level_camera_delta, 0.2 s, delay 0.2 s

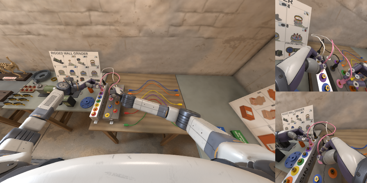R -203 555 405, -76 65 7, 4 -6 100, 0, tips 17 38 125, 16 57 127, 6 45 65, -10 42 58, -22 41 52. L -302 541 483, 85 53 -2, -4 1 -100, 0, tips 21 -36 125, 19 -53 126, 6 -45 63, -11 -43 56, -22 -42 51. Base. Head 0 52. Camera 656, 0 78 62, 100 0 0

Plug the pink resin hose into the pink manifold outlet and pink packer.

R501501502500500500511t498491499i499508498m500499509r500498508l500499506 L500520497497500502501t496488496i501512495m500501500r500500500l500500500 B500500500 E499500
